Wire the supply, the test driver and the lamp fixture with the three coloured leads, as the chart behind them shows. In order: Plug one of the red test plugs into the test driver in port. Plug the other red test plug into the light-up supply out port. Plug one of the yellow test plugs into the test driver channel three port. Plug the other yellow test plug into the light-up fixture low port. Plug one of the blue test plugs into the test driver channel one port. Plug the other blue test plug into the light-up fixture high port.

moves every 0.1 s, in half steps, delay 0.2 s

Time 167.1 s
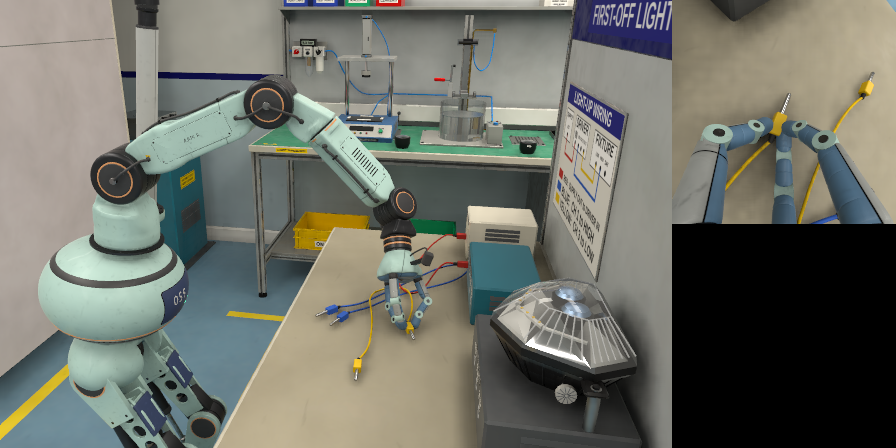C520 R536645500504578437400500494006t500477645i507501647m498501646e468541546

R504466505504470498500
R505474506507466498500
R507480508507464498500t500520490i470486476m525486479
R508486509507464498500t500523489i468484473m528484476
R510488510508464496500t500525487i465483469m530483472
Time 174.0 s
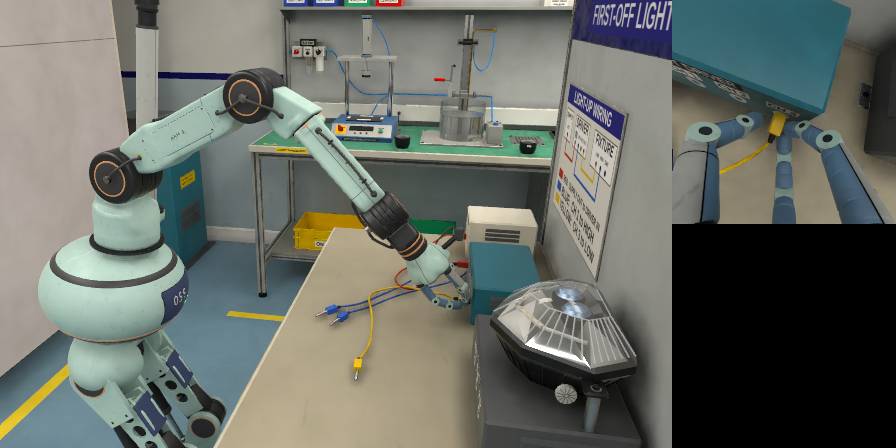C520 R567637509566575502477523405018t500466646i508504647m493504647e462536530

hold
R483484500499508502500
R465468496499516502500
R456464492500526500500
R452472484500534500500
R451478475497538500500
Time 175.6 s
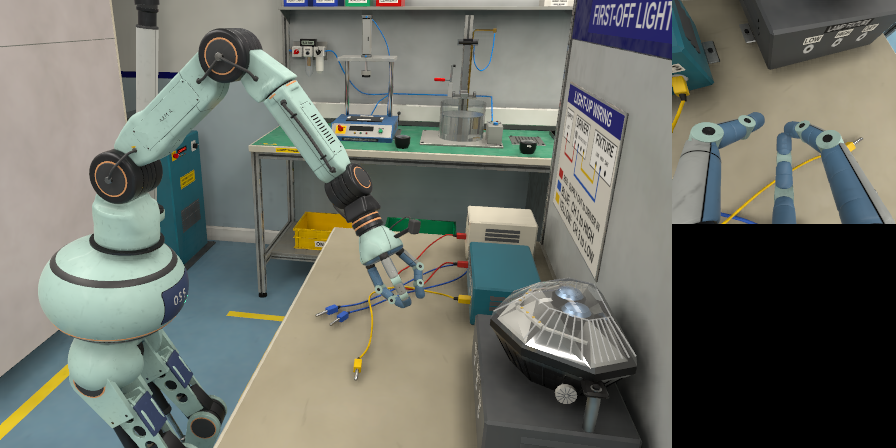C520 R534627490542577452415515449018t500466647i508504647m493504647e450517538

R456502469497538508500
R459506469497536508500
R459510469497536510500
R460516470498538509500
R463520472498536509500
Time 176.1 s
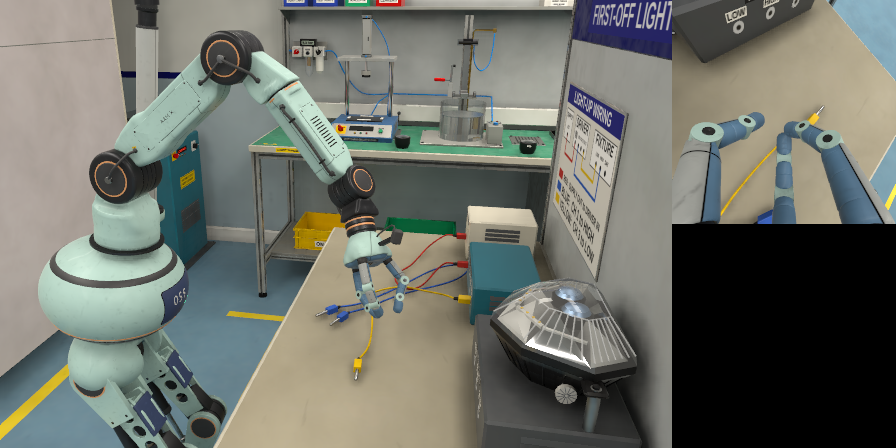C520 R522628482521577440403509478018t500466647i508504647m493504647e451518538

R471520475498530509500
R474518481500524507500
R479514484501518506500
R486510489499512504500
R494504495
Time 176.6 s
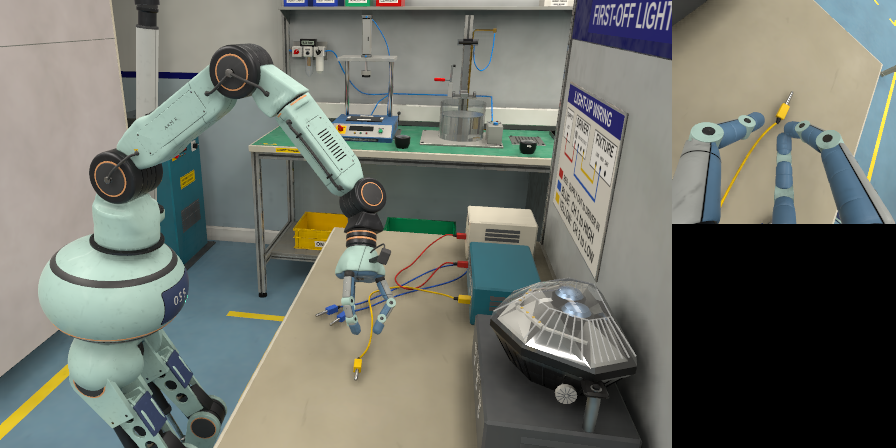C520 R512633475495578437400501510018t500466647i508504647m493504647e455525535

hold
hold
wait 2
R496516485
R493532472501498498500
R496538472
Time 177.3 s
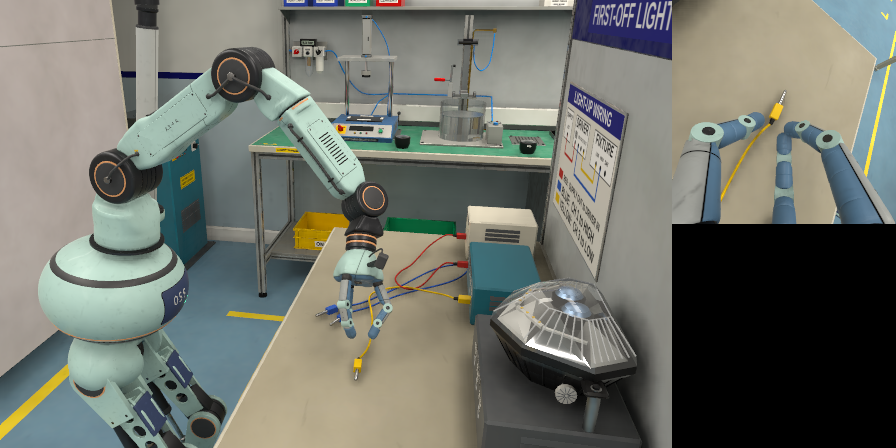C520 R510634474491577437401500513018t500466647i508504647m493504647e456526534

R496538479501498498500
R497532488
R498524493
R500512497
R500504500
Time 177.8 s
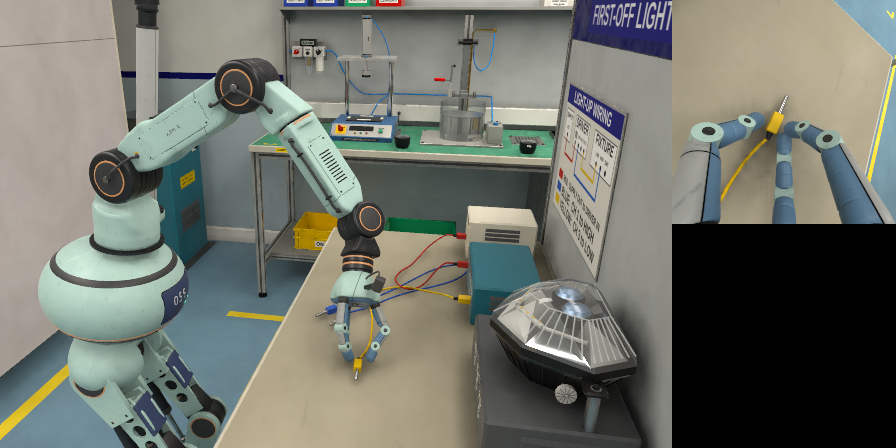C520 R509643468493578438401500512018t500466647i508504647m493504647e459532529

Rm499500500
Rm498500500
Rm497500500
Rm496500501
Rm495500502
hold
Rt500505500i495498500m503498501
R500504500
Rt500505500i496498499
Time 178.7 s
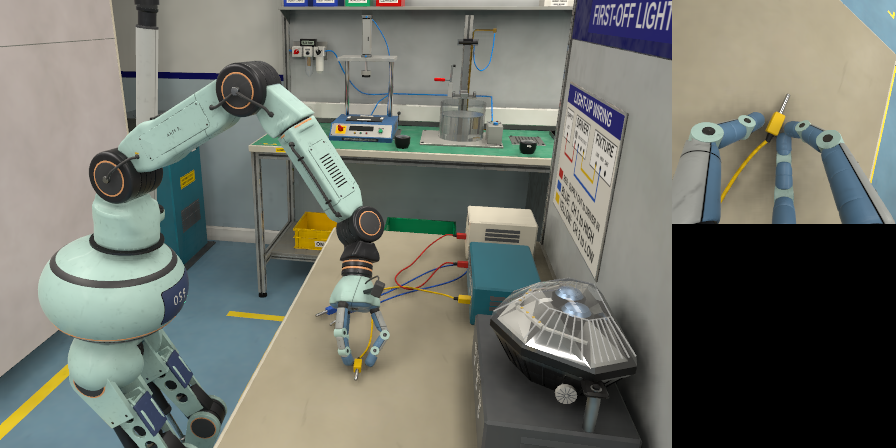C520 R509645468493578438401500512018t500466647i508504647m493504646e459532529

R501506498t500505500
R501506498t500505500
Rt500505500
Rt500504499i490496495m505497497
Rt500514494i477489485m517489487
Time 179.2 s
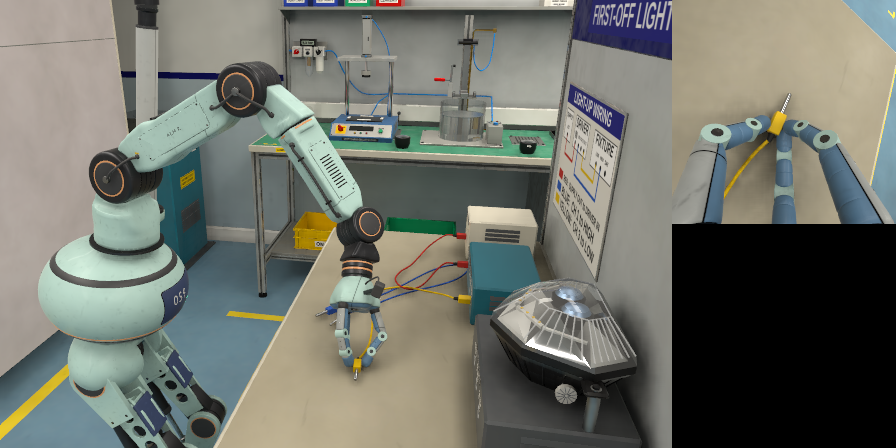C520 R509645468493578438401500512010t500475647i509503649m497502647e459533529

Rt500523488i467483473m527484475
Rt500525486i465482468m530483471
Rt500525487i465483469m530483472
R500500500
R501484498498498499500
R504468498498494496500t500522489i468484473m528484476
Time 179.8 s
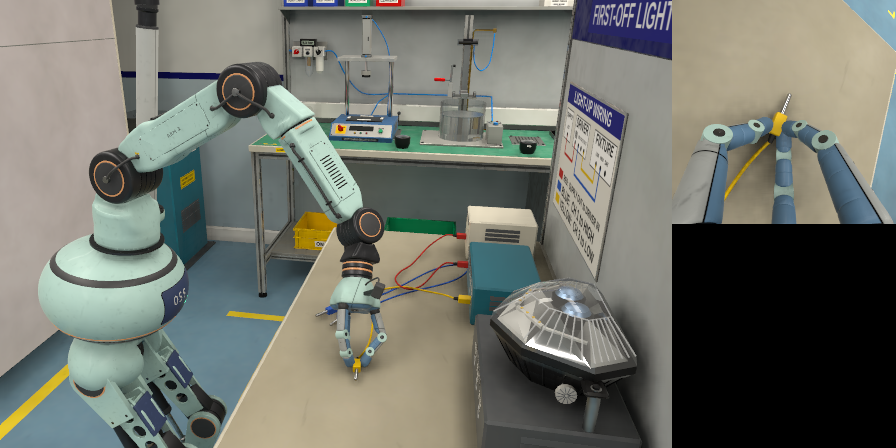C520 R509645468493578438401500512006t500477646i507501647m498501645e459533529

R507460498501484496500t500517493i473487480m522487483
R508460496502472497500
R511466496502466497500t500517492m523487482
R512472494501464498500t500519491i471486478m524487480
R516480492501464498500
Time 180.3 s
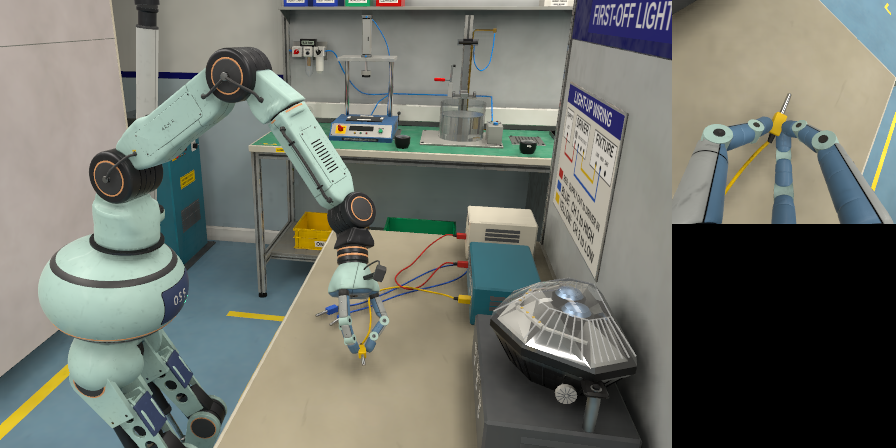C520 R511638467503578437400503499006t500477646i507501648m497501646e454526530

R520486493501466498500t500521490i469485475m527485477
R524490491502466497500t500517492i473487480m523487482
R527494491502464497500
R528498489501464498500t500519491i471486478m524487480
R530500487501464498500t500521489i469485474m527485476
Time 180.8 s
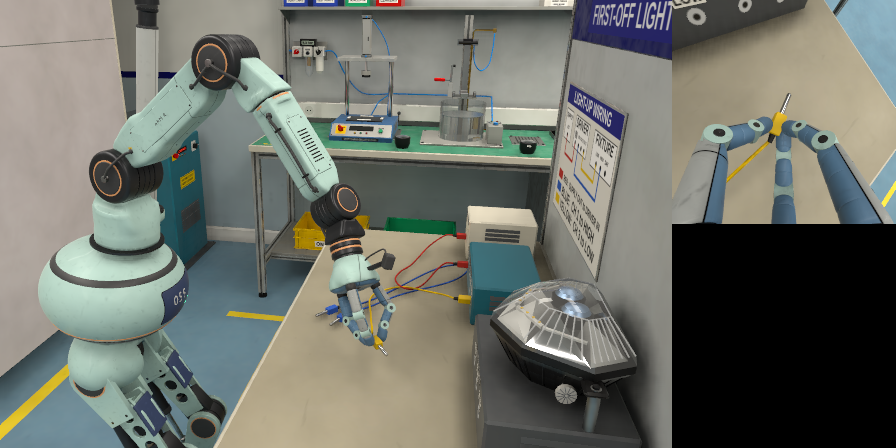C520 R517632465526578444407505464006t500477646i507501648m497501646e449520528

R531502489501464498500t500520490i470486476m526486478
R532502487500464497500t500519491i471486478m524487480
R534502488500466497500t500521490i469485474m527485477
R531502489500466500500t500523488i466483470m529483473
R532502487498464499500t500522489i467484472m528484475
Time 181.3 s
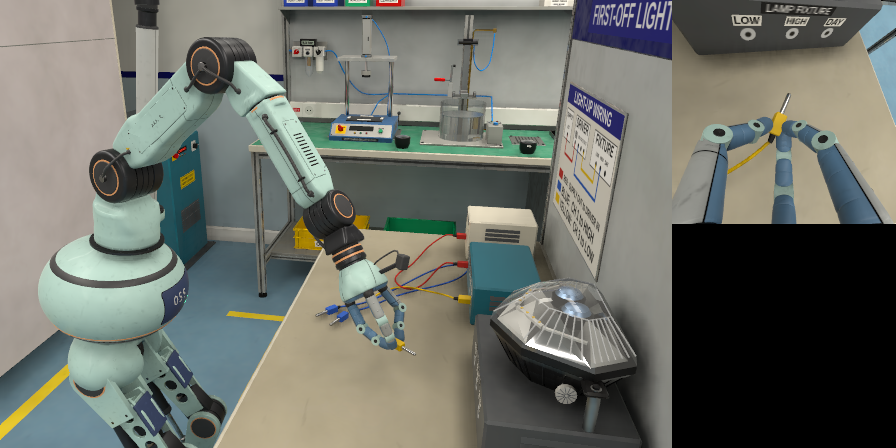C520 R526633462544578456425506435006t500477646i507501648m497501646e448521523

R535502487498464499500t500518492i471486478m524486481
R534504488498464499500t500521490i469485474m527485477
R533504490497464500500t500518491i471486477m524486480
R532506491497466500500t500521490i469485474m527485477
R530508490497466500500t500517492i473487479m523487481
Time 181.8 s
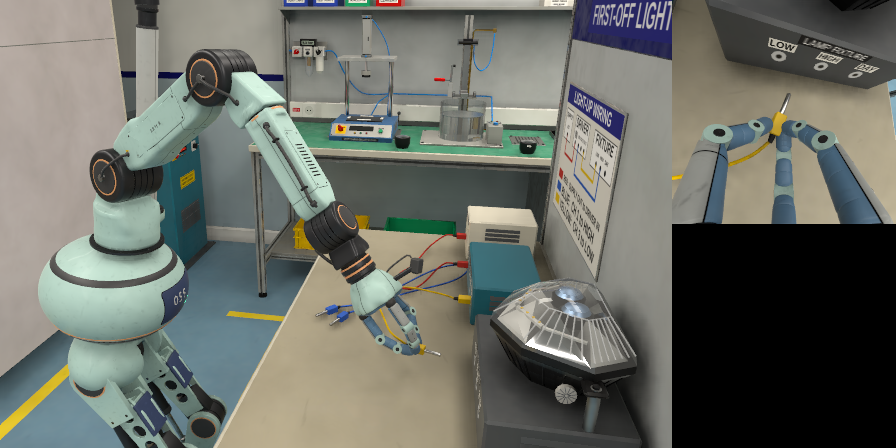C520 R535634460556577471450504413006t500477646i507501648m497501646e448526516

R527510491497470500500t500520491i470486476m525486479
R523508492497476500500t500517492i473487479m523487481
R518506496498484499500
R514506498498490499500
hold
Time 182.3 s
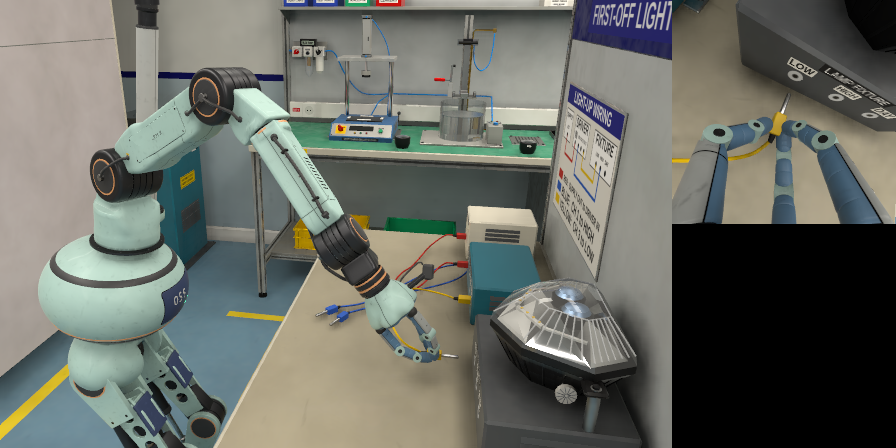C520 R542636458561578484474501403006t500477646i507501648m497501646e451534510

R503500500
hold
hold
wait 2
R508500496
R516498492
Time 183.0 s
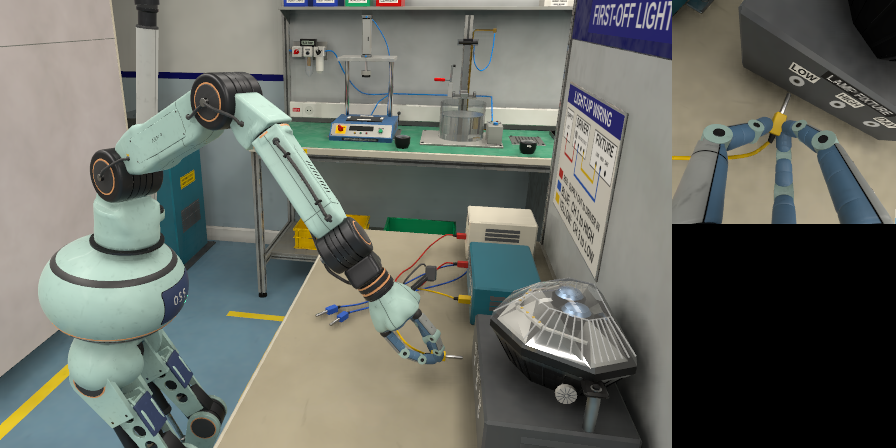C520 R544637458562577486478500402006t500477646i507501648m497501646e451536509

R518498493500502500500
R516498495
R515500496
R515500496
R512500497
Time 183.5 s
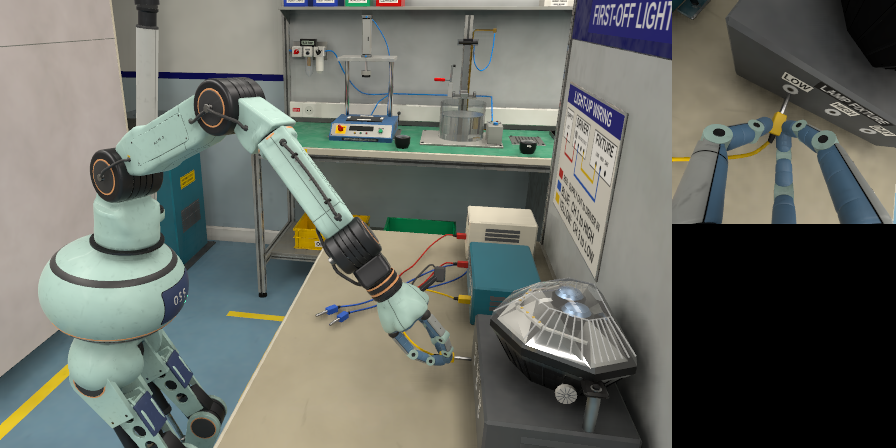C520 R548636456562577486478500403006t500477646i507501648m497501646e453538509

R510500497
R506500499
hold
hold
hold
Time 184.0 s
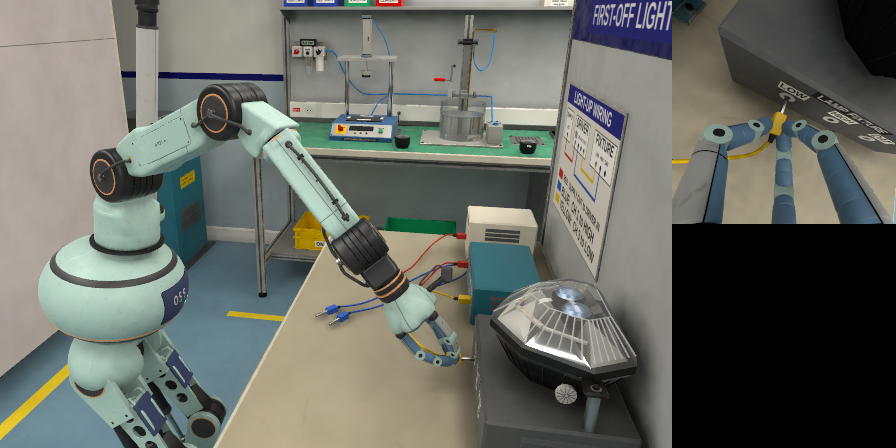C520 R550636456562577486478500403006t500477646i507501648m497501646e454540509

hold
R507500498
R514500498
R517500498
R518498496t500518492i471487478m524486480
R521500496t500521490i469485475m527485477
R520502497t500524488i466484471m529484473
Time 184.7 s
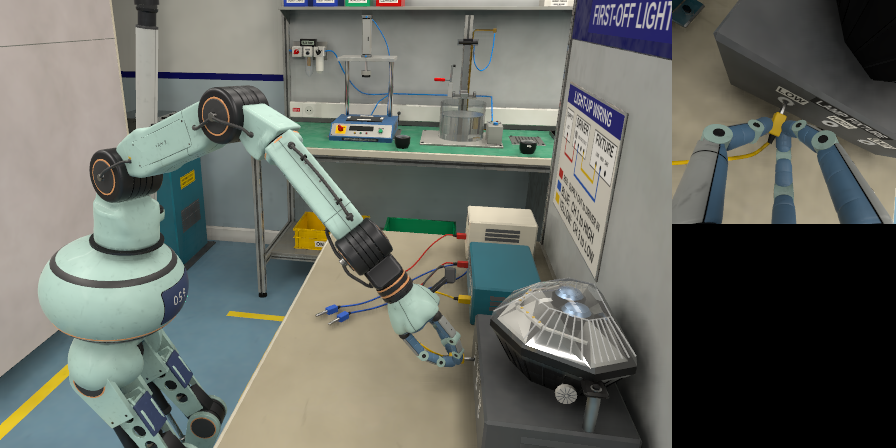C520 R552636455562577486478500402006t500477646i507501648m497501646e455542508

R522502497t500525487i466483469m531483471
R526502495
R526502495
R520502497
R514502498
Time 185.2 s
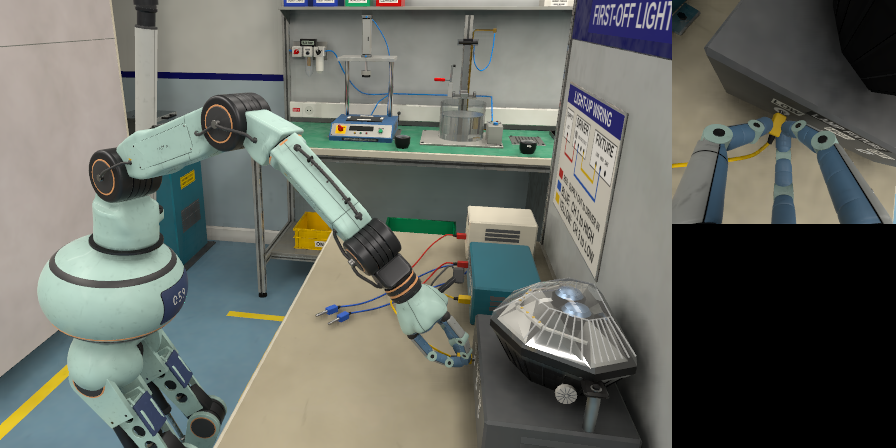C520 R556636455562577486478500402006t500477646i506501647m497501646e456545508

hold
R508502499
R501502498
R500502500
R498500499
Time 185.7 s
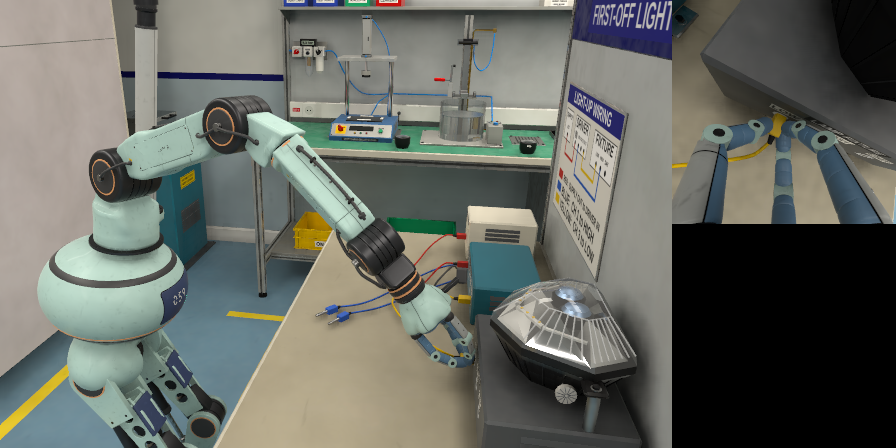C520 R556636455562577486478500402006t500477645i506501647m497501646e457546508

hold
R500500500t500522489i468484473m528484475
Rt500518491i472487478m524487480
Rt500517493i473487480m523487482
hold
Rt500517492
Rt500499498i490497493m506497495
Rt500487499i500503499m496503501
Rt500488499
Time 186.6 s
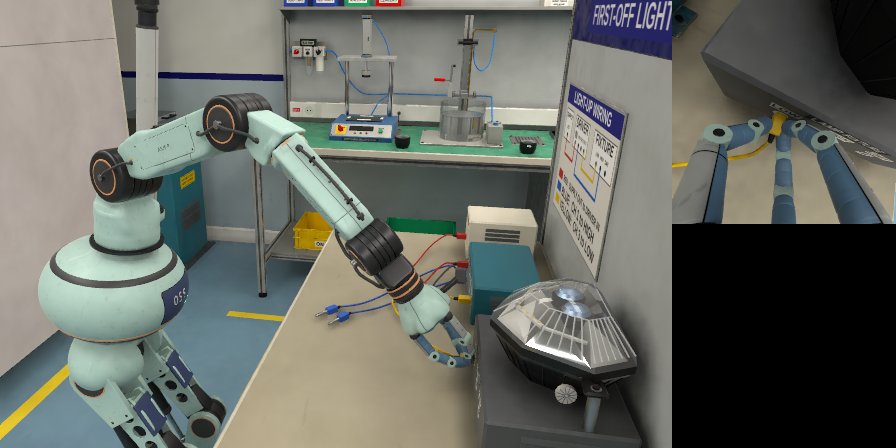C520 R556636455562577486478500403006t500477646i507501648m497501646e456545508

Rt500486499m497503501
Rt500496501
Rt500502501
Rt500505502
hold
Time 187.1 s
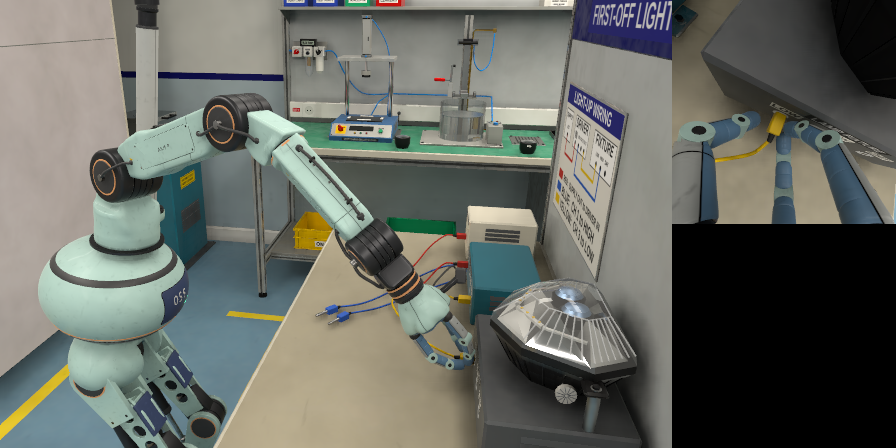C520 R556636455562577486478500403021t500461645i508504647m493504647e456545508

hold
hold
hold
R488486503504508498500
R474474508505518496500
R469472514506526495500
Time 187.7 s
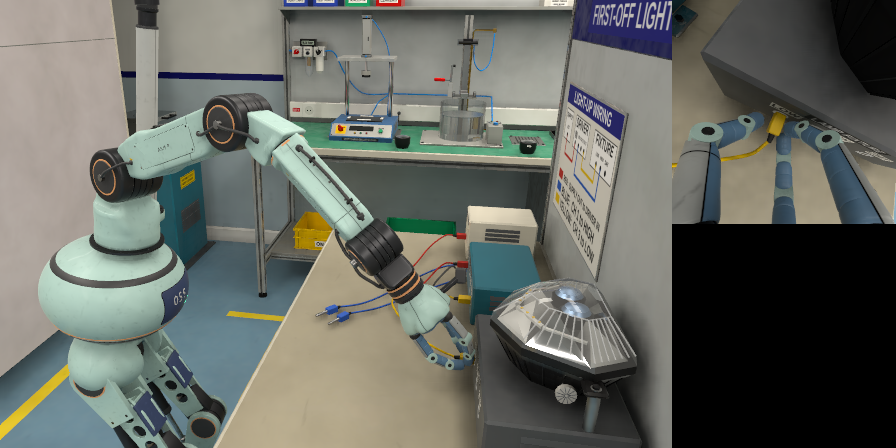C520 R556636455562577486478500403018t500466647i507504647m492504647e456545508

R473476519509530492500
R475482524509532492500
R474486528508534493500
R473488535509534494500
R472492537508534496500
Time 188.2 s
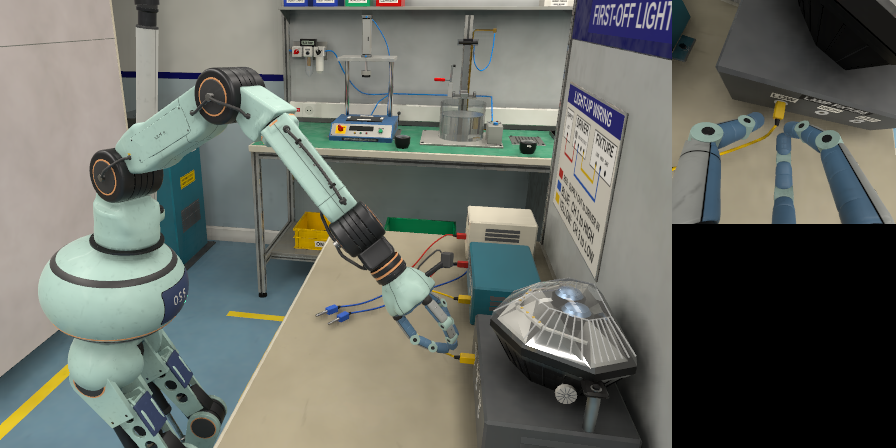C520 R549630459563574476455509411018t500466647i507504647m492504647e452533514

R473494539506536495500
R473494539505536496500
R470496543505534496500
R470498543504534498500
R472498544504536498500
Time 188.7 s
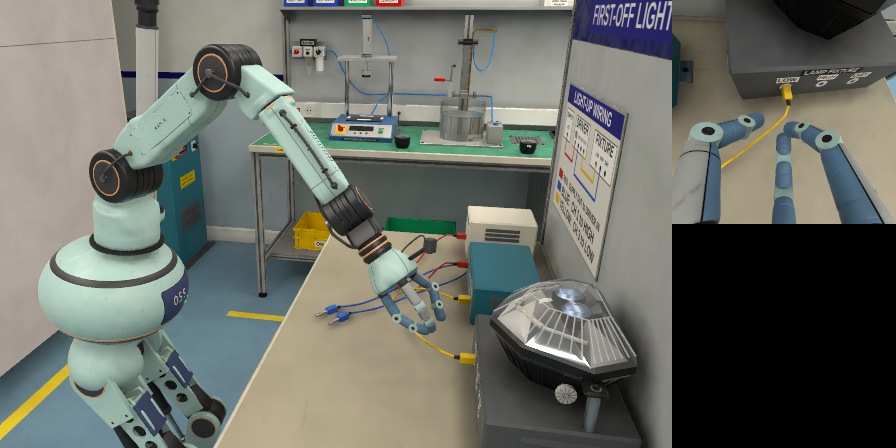C520 R542627468557573461430519432018t500466647i507504647m492504647e450523524

R473500542504536498500
R473500542501536498500
R472502544503536500500
R475500544503536500500
R473500542502536501500
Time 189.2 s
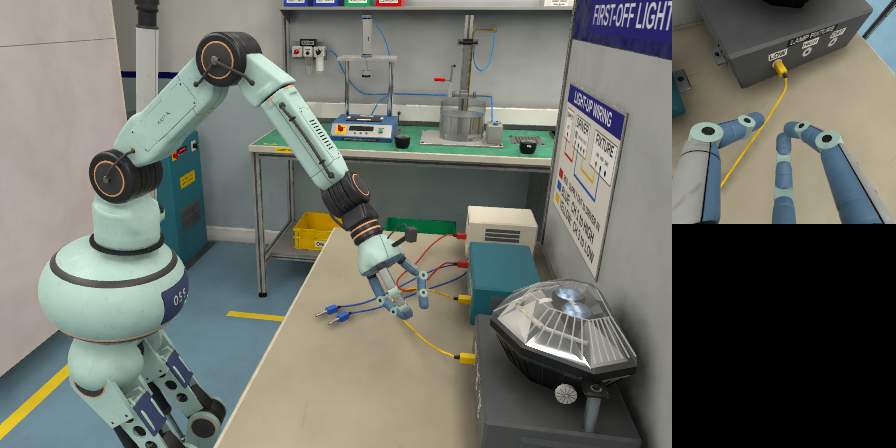C520 R534626480544573447412523459018t500466647i507504647m492504647e450519534

R473500542502538501500
R476500542502536501500
R477500540502536501500
R475500539503536502500
R477500540503536502500
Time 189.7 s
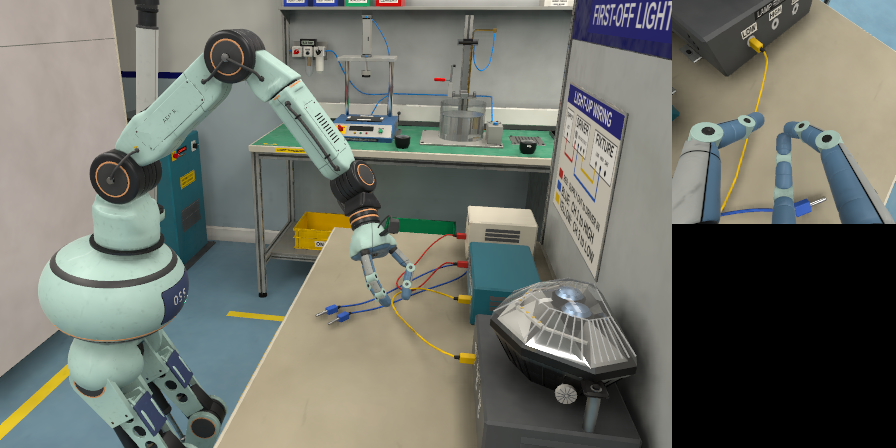C520 R526626491524574438403525492018t500466647i507504647m492504647e451518543

R475500539503536502500
R478500536503536502500
R478502536505536504500
R479502534506536505500
R480504533506534505500
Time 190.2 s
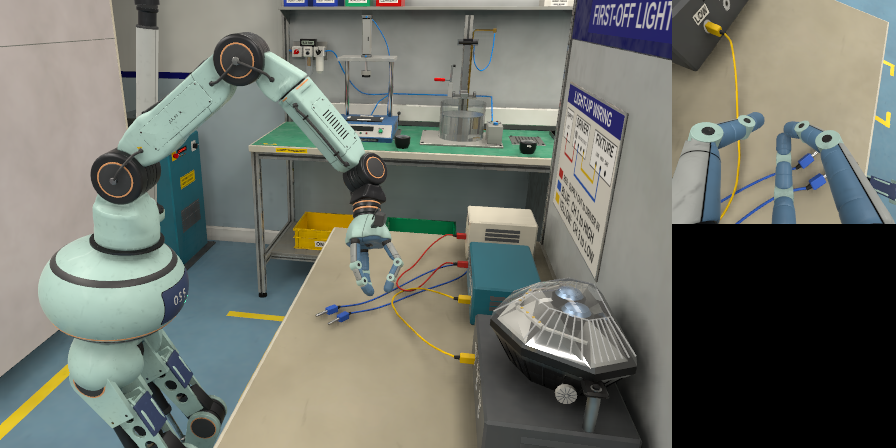C520 R519626502501577436406523526018t500466647i507504647m492504647e454520548

R480508533505536506500
R481510531507536508500
R481512531507534508500
R481514528507534510500
R481516528509534512500
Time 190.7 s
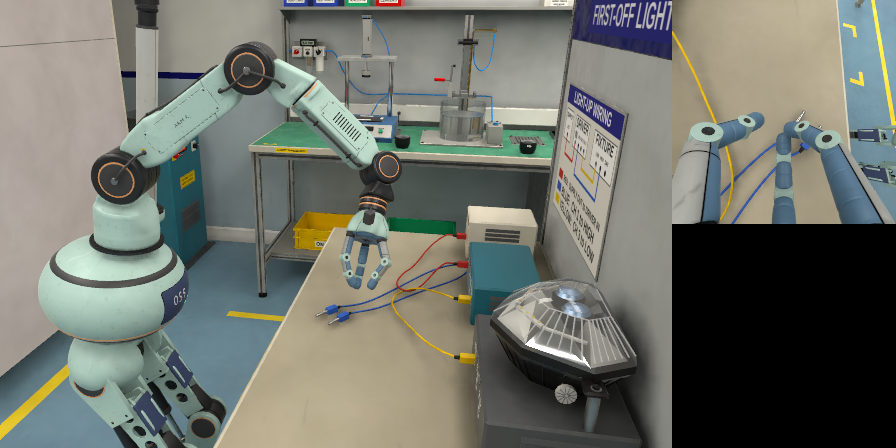C520 R512628512477580444419516557018t500466647i507504647m492504647e458525550

R484516525509532512500
R485516524507528510500
R486514522506522509500
R490510517505514506500
R490508513504508505500
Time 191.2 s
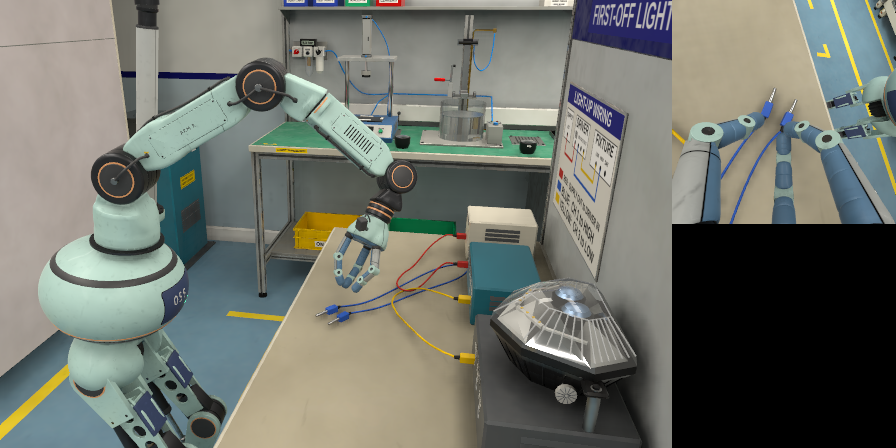C520 R507632520455580460439505579018t500466647i507504647m492504647e464534549

R495504506502504504500
R498502503
hold
hold
hold
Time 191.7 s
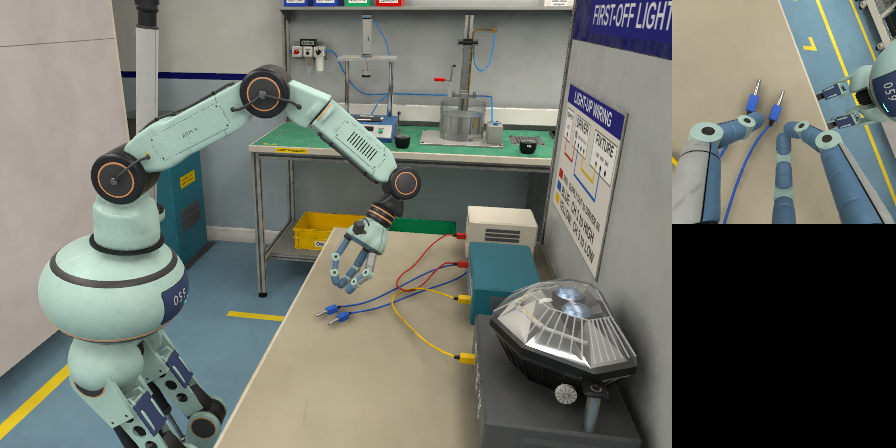C520 R505634523449579466445500583018t500466647i507504647m492504647e465536549

R489518492500496500500
R480534487500492500500
R480538487501492498500
R484536491501492498500
R489534494
R494526498
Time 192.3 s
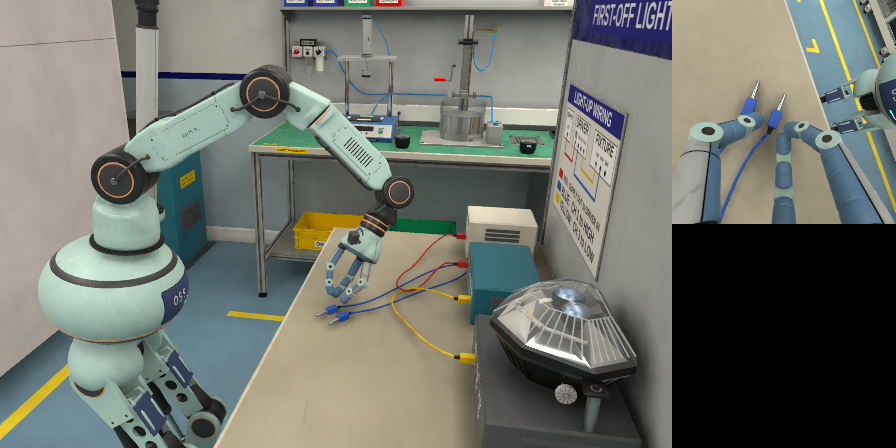C520 R501640521450579464441500581018t500466647i507504647m492504647e465536549

R498514499
hold
Rm499500500
Rm498500500
hold
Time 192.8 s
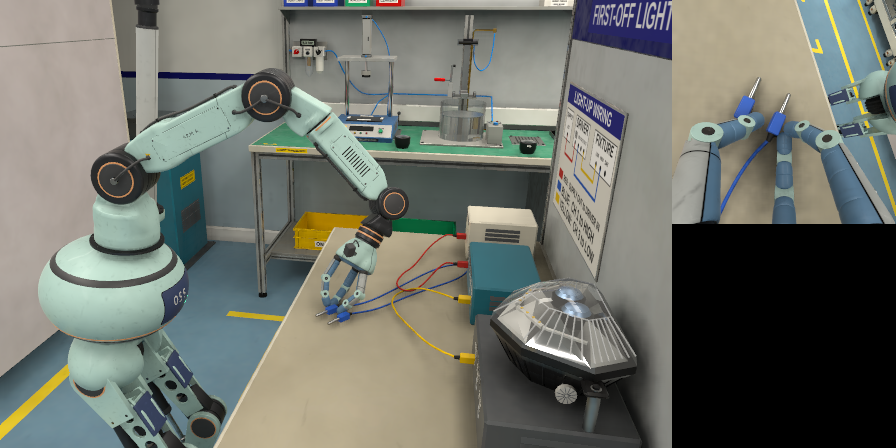C520 R500645520451579463440500580018t500466647i508504647m494504646e466538548

Rm497500501
Rm496500502
Rm495500503
hold
R500502500t500505500i496498499m503498500
R500504500m503498500
Rt500505500
R498506499t500505500
Rt500505500
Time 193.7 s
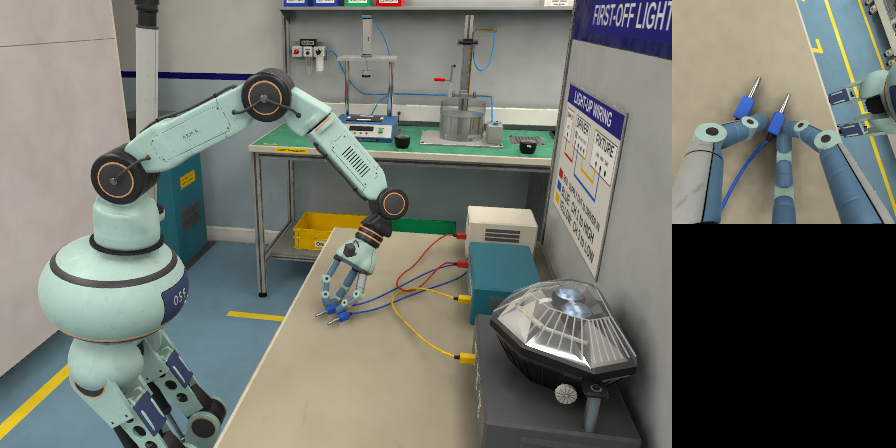C520 R500645520451579463440500580013t500470647i508503648m495503647e466538548

Rt500505500
Rt500501500m501499500
Rt500510496i483493490m513492492
Rt500520490i472486478m523486480
Rt500526486i465482469m530483471
hold
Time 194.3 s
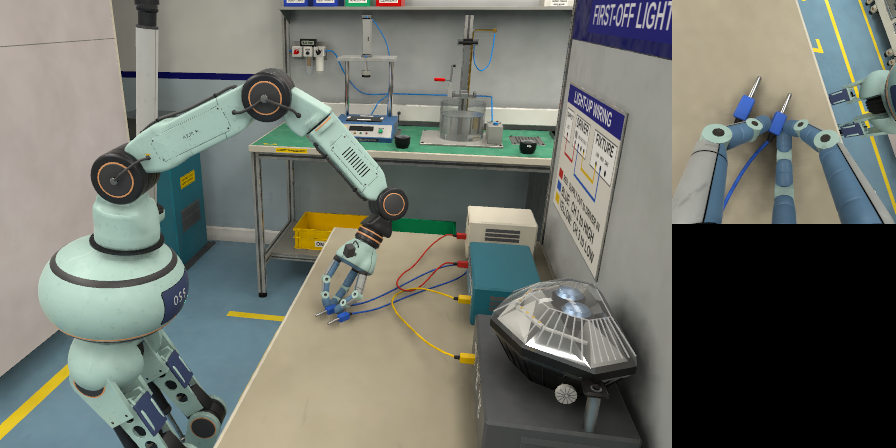C520 R500645520451579463440500580009t500475647i508502648m497502646e466538548

R500500500m529483472
R503484502500496500500t500524488
R508466503500492500500t500518492i471487478m524486480
R511456506502482501500t500516493i474488481m521488483
R512458507503470502500
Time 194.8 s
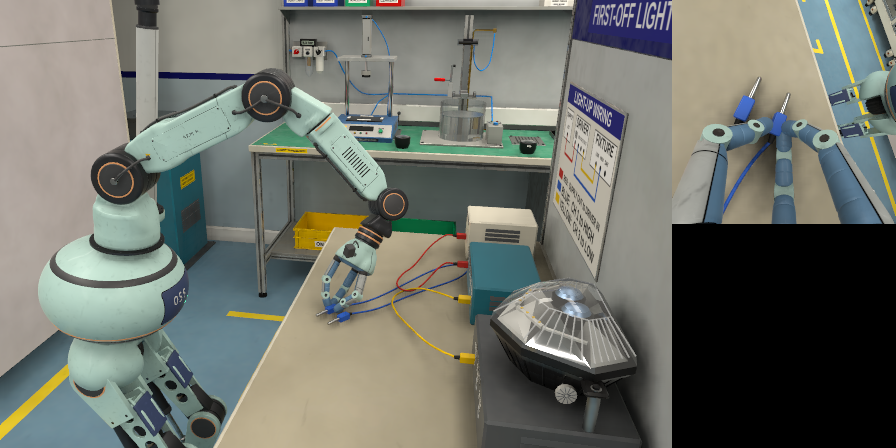C520 R500645520452579463439500579006t500477645i508501647m498501645e466537549

R517462508502464504500
R518468509502462504500
R520476510502464504500
R523478510500464503500
R526486512500462503500
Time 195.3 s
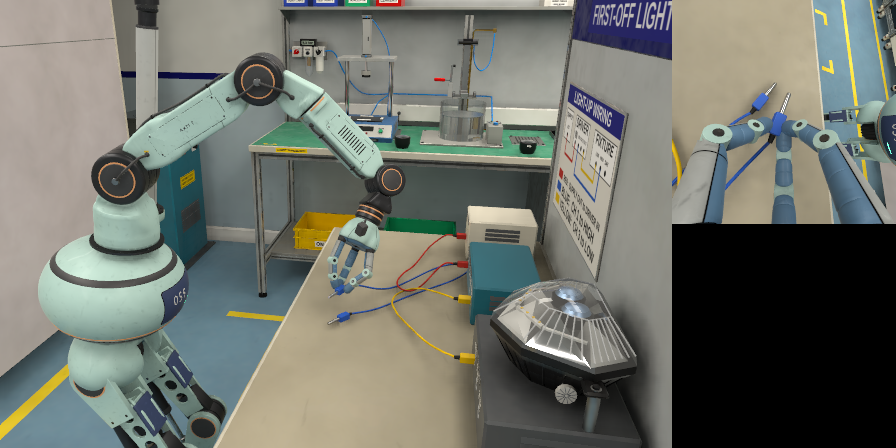C520 R504634522461579452420497560006t500477646i508501647m498501646e461530553

R528492513502464504500
R531496516503464502500
R532498514500464503500
R532500514500464503500
R532502514500464503500
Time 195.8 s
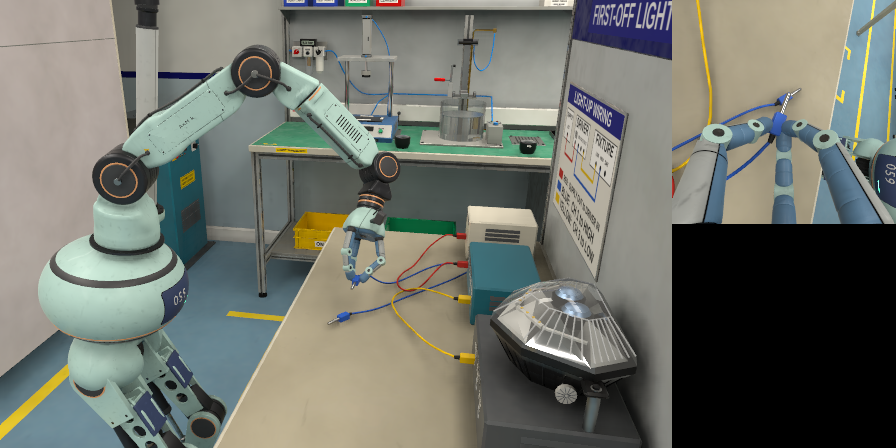C520 R512630525477579443404493529006t500477646i508501647m498501646e459526557

R532502514500462503500t500518492i472487479m523487481
R532502514500464503500t500517493i473488481m522488483
R535502514500464503500
R535502514500464503500
R533502513500462503500t500517492m522487482
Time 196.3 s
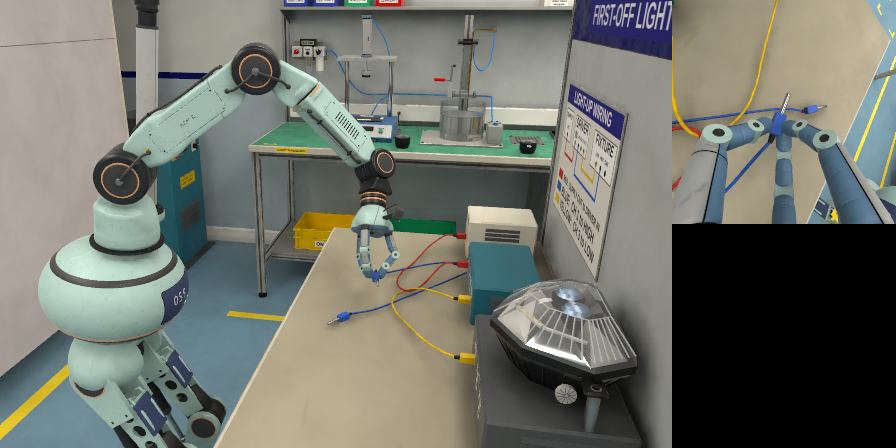C520 R522630529496578438401490494006t500477646i508501647m498501646e458526560

R532502514498462503500t500518491i472487478m523487480
R532502514498464503500t500521490i469486475m526485477
R534502515499464502500t500517492i473488480m522487482
R535500514499462502500
R533500513499462502500t500518492i472487479m523487481
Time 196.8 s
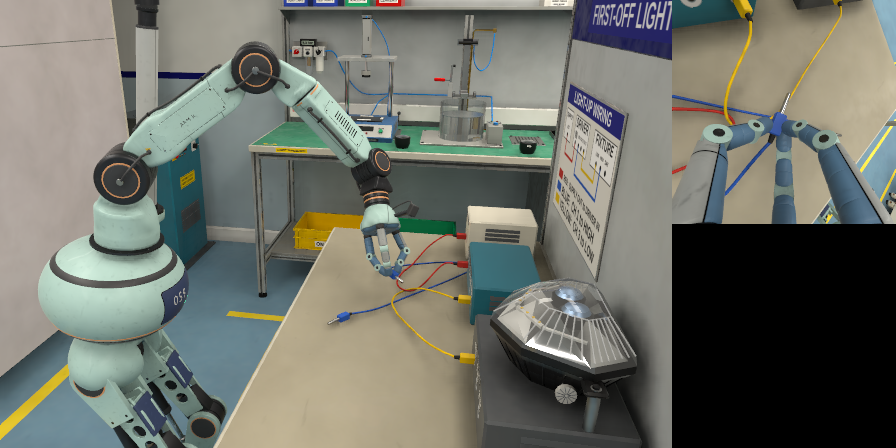C520 R531631532514578439409486461006t500477646i507501647m498501646e458525562

R532502511499464502500t500517492i473488480m522487482
R533502513499464502500
R533502513498464503500
R533504510498464503500t500518492i472487479m523487481
R534506508497462500500t500517492i473488480m522487482
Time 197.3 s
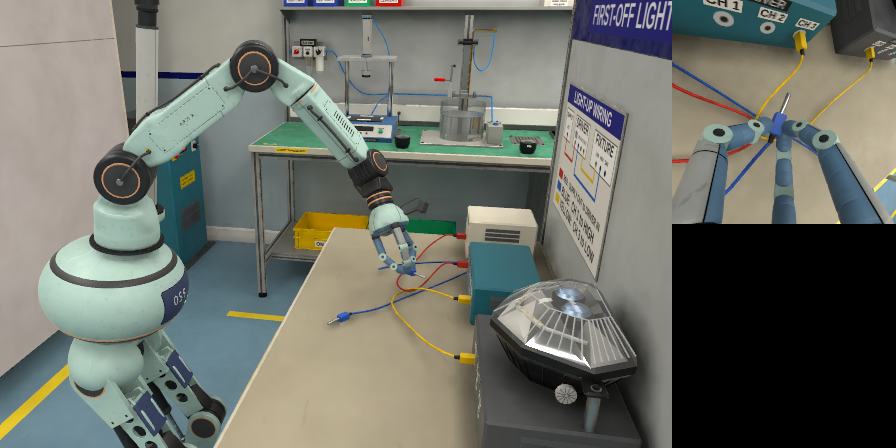C520 R541631536533577446429483432006t500477646i507501647m498501646e457525562

R534508505497462500500t500518492i472487479m523487481
R533510503497464500500t500521490i469486475m526485477
R531512499497466500500t500523488i467484471m528484473
R528514499500468500500t500521490i469486475m526485477
R525512496500474500500t500523488i467484472m528484474
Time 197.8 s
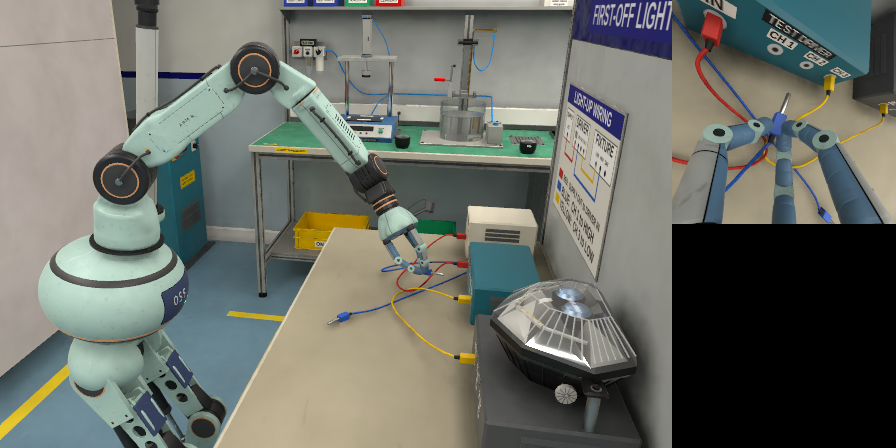C520 R550633538547576456453479414006t500477646i507501647m498501646e458526559

R521510496498482499500t500524487i466484470m529483472
R515508496498488499500t500519491i471487477m524486479
R508504499t500516493i474488481m522487483
hold
Ri473488480m522487482
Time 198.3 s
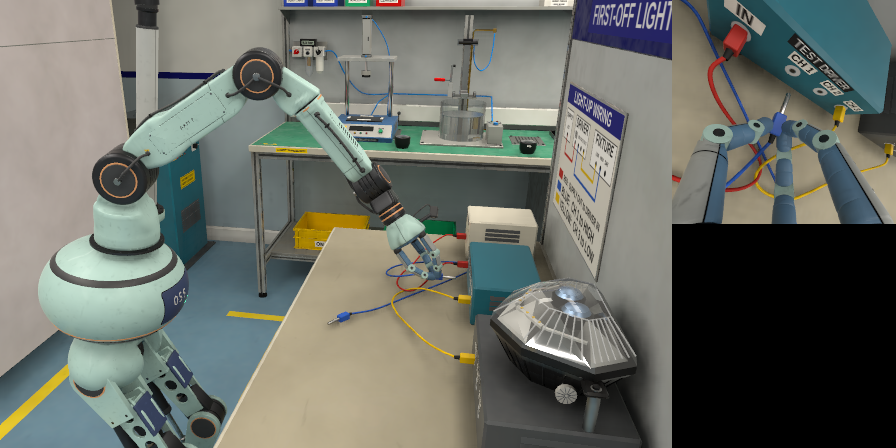C520 R557636538557576467476477406006t500477645i507501647m498501646e460528556

R500500500
hold
hold
R512498501
R522498501502498501500
R526498502502496501500
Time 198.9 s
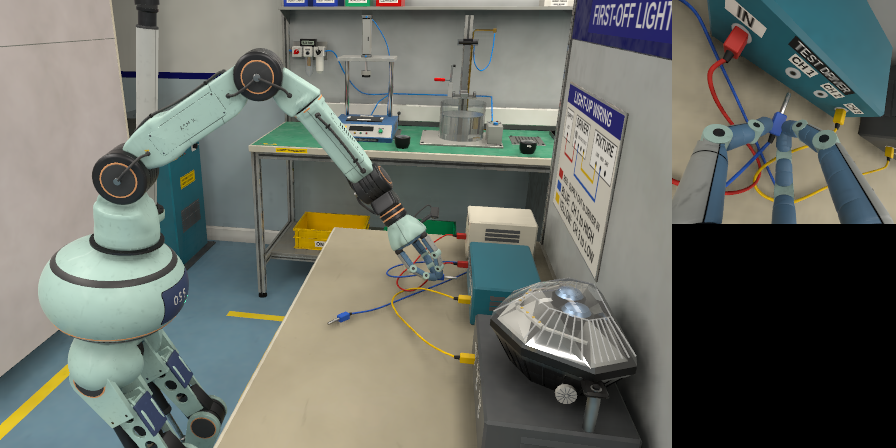C520 R558636538557576468476477406006t500477646i507501647m498501646e461528556

R524496501
R521498498
R515500496
R512500497
R508498499
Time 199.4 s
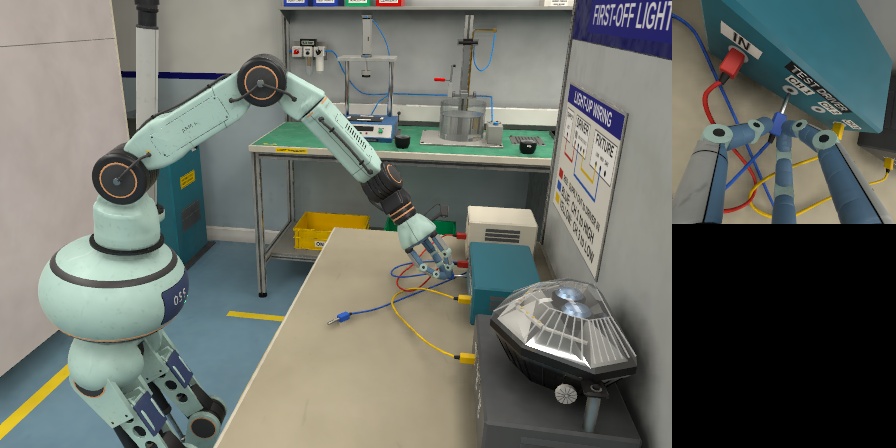C520 R564636538557576469478478405006t500477646i507501647m498501646e463532556

R506500499
hold
R500500500
hold
hold
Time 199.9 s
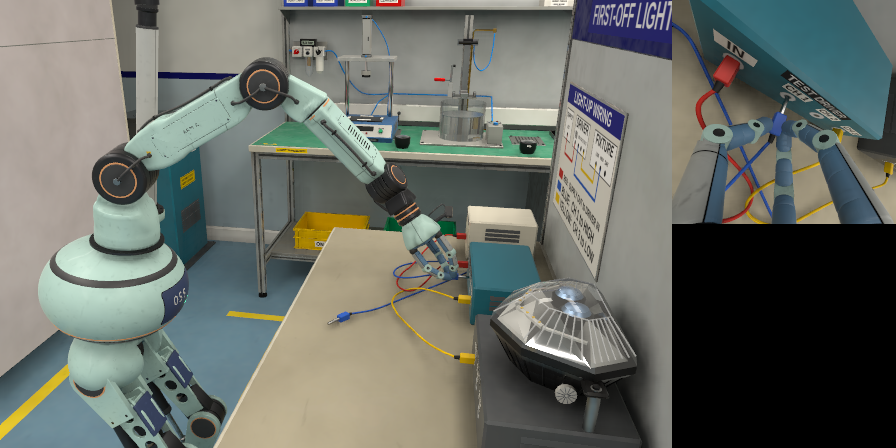C520 R566636538557576469478478405006t500477646i507501647m498501646e464533555

R508500499
R514500498
R515500496
R517498498t500518491i472487478m524487480
R520500497t500521490i470485475m526485477
R521500496t500523488i467484471m529484473
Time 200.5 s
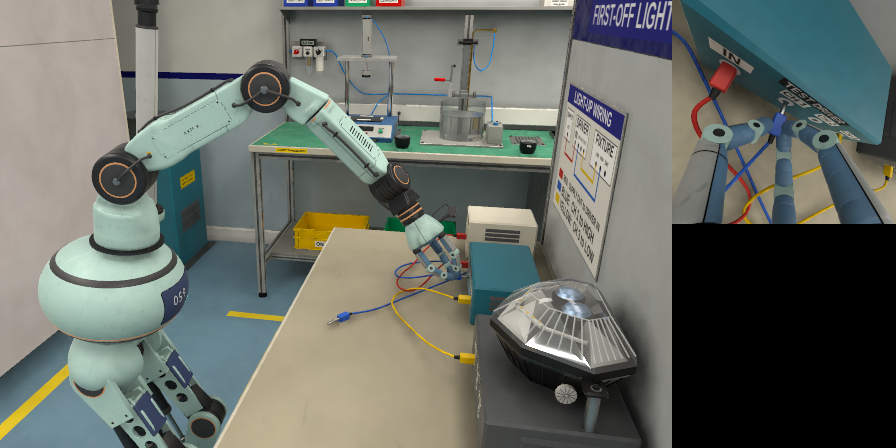C520 R568635537557576469478478405006t500477646i507501647m497501646e464534555

R521500496t500524487i466483470m530483471
R524502495
R526502495
R521502496
Rm530483472
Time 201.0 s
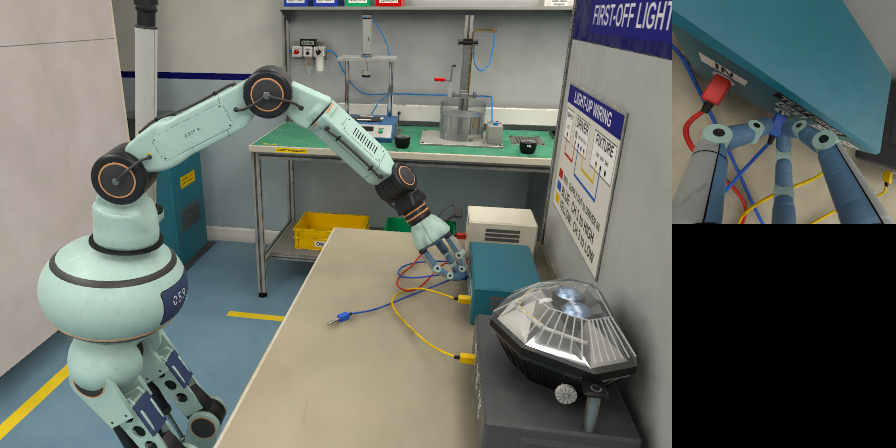C520 R572636537557576469478478405006t500478645i507501647m497501646e466537555

hold
R507500498
R500500500
R497500500
R496498499
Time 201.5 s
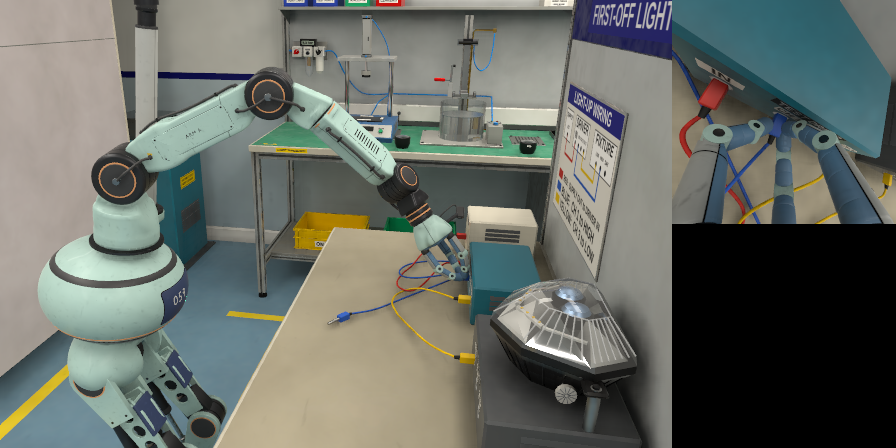C520 R572636537557576469478478405006t500478645i507501647m497501646e467538555

Rt500518492i472486478m524486480
Rt500519491i471486477m525486479
Rt500522489i469485473m527484475
Rt500524488i466483470m530483472
Rt500524487
hold
Rt500506497i482493488m514492489
Rt500486500i500503500m495503501
Rt500488499
